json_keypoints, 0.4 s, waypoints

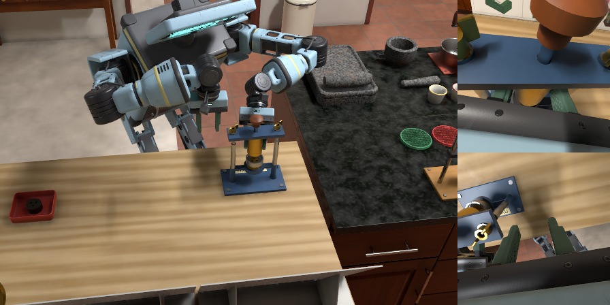R 486 -136 243, 0 -1 -100, -47 -88 1, 44. L 569 -14 170, 67 -56 -50, -64 -77 -1, 47. Base. Camera 1491 -806 1240, -59 44 -67, 59 81 2
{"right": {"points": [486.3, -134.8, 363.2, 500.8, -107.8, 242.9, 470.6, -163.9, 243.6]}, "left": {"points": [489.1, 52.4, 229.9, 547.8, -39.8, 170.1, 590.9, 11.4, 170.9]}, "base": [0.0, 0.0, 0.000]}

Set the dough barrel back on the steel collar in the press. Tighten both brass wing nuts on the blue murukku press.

{"right": {"points": [485.3, -134.7, 363.6, 499.9, -107.7, 243.3, 469.8, -163.7, 244.0]}, "left": {"points": [489.2, 54.6, 213.3, 551.4, -34.0, 154.1, 588.0, 9.6, 154.8]}, "base": [0.0, 0.1, 0.001]}
